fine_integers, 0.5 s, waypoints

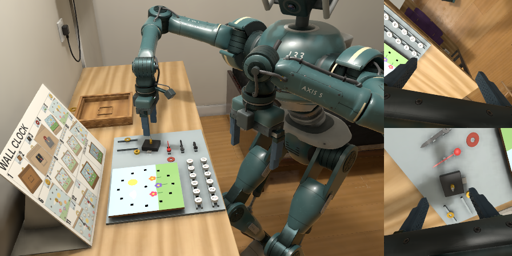R 433 -256 89, 0 0 -100, 73 68 0, 76. L 420 201 228, 0 0 -100, -1 100 0, 110. Base. Camera 915 645 690, -50 -69 -52, -80 60 -3
43258,-25595,8904,12453,28793,-4,7600,41982,20089,22828,-158,31376,-57,11000,0,0,0

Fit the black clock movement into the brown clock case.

44022,-24865,7673,12075,28953,-3,7600,41997,20123,22773,-160,31380,-66,11000,-4,-1,0
